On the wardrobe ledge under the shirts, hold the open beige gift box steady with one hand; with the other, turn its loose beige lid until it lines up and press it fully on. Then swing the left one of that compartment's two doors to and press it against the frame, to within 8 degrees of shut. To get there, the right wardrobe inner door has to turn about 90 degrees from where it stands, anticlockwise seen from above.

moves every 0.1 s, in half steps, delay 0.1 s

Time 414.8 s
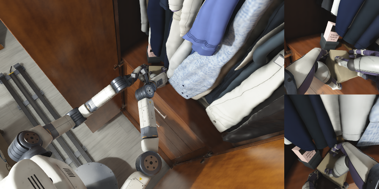C568 R540750389491565576598490520054t512511624i524580626m504580627r490540566l479539559e522724264 L533765389585553498499498400096t514515621i519395624m504391624r487395621l472397603e427780329

Rt496499499m502500499l500500501 L499502501500500500500r500501500
Rt498501500m503500499
Rt499503500m503500499
Rt501503500m502500499
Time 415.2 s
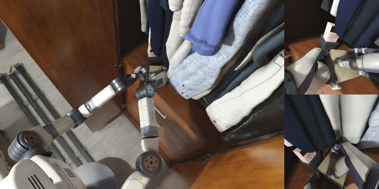C568 R540748389491565575598491520056t506509624i524580626m505580626r490540566l479539560e522723265 L533764389585552498499498400096t515515621i521395624m504391624r487398621l472398604e427780329

Rt502504500
Rt508503501
Rt508502501 L499502499
hold
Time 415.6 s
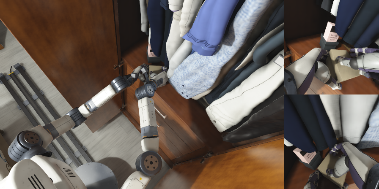C568 R540749389491565575598490520052t511513624i524580626m506580625r490540566l479539560e522723265 L533765389585553498499498400096t515515621i521395624m504391624r487398621l472398604e427780329

hold
hold
R502498480500502500500 Lr500497500l500498499
R504498460499504501500
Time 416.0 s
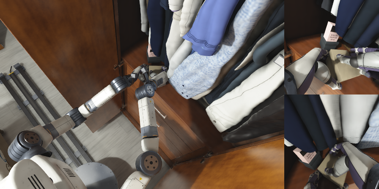C568 R540748388491565575598490520052t514513625i524580626m506580625r490540566l479539560e523724264 L532765389585553498499498400096t515515621i521395624m504391624r487397621l472398603e427780329

R508500437499508501500e557500452 Lr500501500l500501501
R509502427497514503500 L501500499
R508504416495522506500
R507506412493530507500
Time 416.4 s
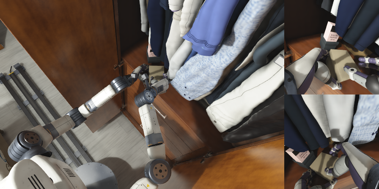C568 R542749377496566575599492513052t514513625i524580626m506580625r490540566l479539560e531724257 L533765389585553498499498400096t515515621i521395624m504391624r487397621l472399604e427780329

R505506413490534508500
R506508419490536508500e519498479
R505508432490534508500e511494488
R504508442493532507500e507496493
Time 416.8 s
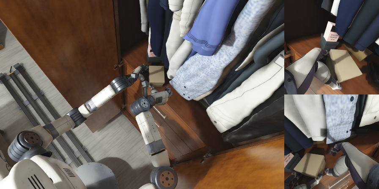C568 R544750358510570570599497488052t514513625i524580626m506580625r490540566l479539560e538724249 L532765389585553498499498400096t515515621i521395624m504391624r487398621l472400605e427780329

R502508453495528506500
R502506464493522505500
R502504480495514503500
hold
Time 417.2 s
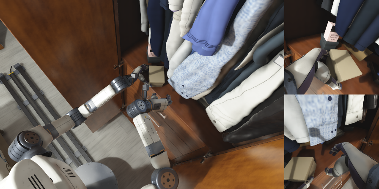C568 R544751351518573566596500473052t514513625i524580626m506580625r490540566l479539560e538725249 L532765389585553498499498400096t515515621i521395624m504391624r487398621l472400605e427780329

hold
R500500500
hold
L504500501500502500500
L511500502500504500500
L522500506500506500500
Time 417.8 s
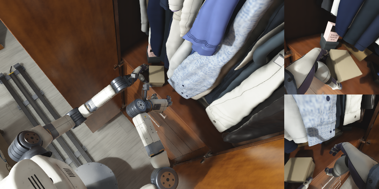C568 R544751351519573565596500472052t514513625i524580626m506580625r490540566l479539560e538725249 L533765389585553498498498400096t515515621i521395624m504391624r487398621l472400605e427780329

L529500510500508500500
L537500512500510500500
L542500513500510500500
L547500513500512500500
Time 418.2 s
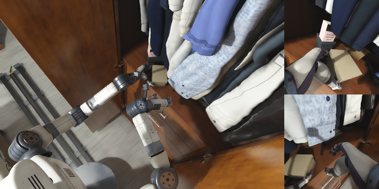C568 R545751351519573565596500472052t514513625i524580626m506580625r490540566l479539560e538725249 L539765391585553492492498400096t515515621i521395624m504391624r487398621l472400605e432776332

L549500514501512501500
L547498513500512500500e524460524
L542498511500510500500e513458530
L532500510500508500500r500499500l500498499e509462529
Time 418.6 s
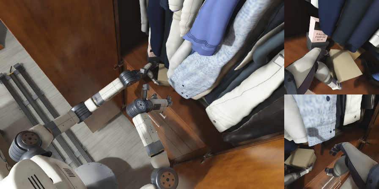C568 R545751351519573565596500472052t514513625i524580626m506580625r490540566l479539560e538725249 L547765393584553486485498401096t515515621i521395624m504391624r487398621l472400605e436770335

L525500509500506500500t500502499i500496498m500498499r500494498l500494497
L517500508500506500500t500505497i500492496m500495497r500489496l500491494
Lt500505497i500491495m500495497r500489496l501493496
L503500500i500492495
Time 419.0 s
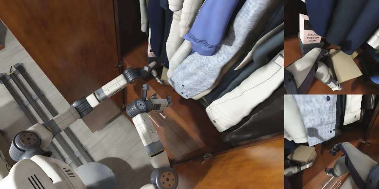C568 R544751351519573565596500472052t514513625i524580626m506580625r490540566l479539560e538724249 L552765394583553482480498402096t515517620i521394624m504389622r487392620l472396602e438764339

Li501494496l500496497
R500500500 Li501495497l499496497
Li501496497
Li500496497
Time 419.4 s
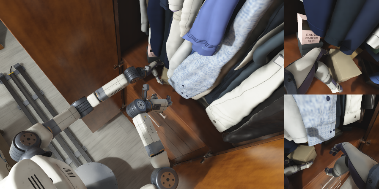C568 R544751351519573565596500473052t514513625i524580626m506580625r490540566l479539560e538724249 L553765394583553481479498402096t515521618i521389622m504385620r487385617l472389598e439764339

Li500496497
L503500500i500496497
Li500496497
L500498500
Li501496497
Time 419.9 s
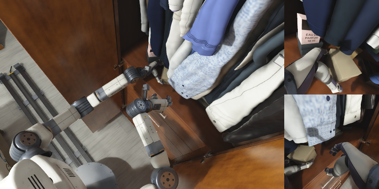C568 R545751351519573565596500472052t514513625i524580626m506580625r490540566l479539560e538724249 L553765394583553482479498402096t515521618i520389622m504385620r487385617l472388597e439764339

Li501496497
L500500500i501496497
Re494532500 Li500496497
Re485566502 Li500496497
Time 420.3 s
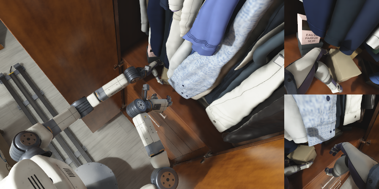C568 R545751351519573565596500473052t514513625i524580626m506580625r490540566l479539560e538726249 L553765394583553482479498402096t515521618i521389622m504385620r487385617l472388597e439764339

Re475588504 Li500496497
Re466586507
R500500500501500499500e459584509
R499500501e454576512
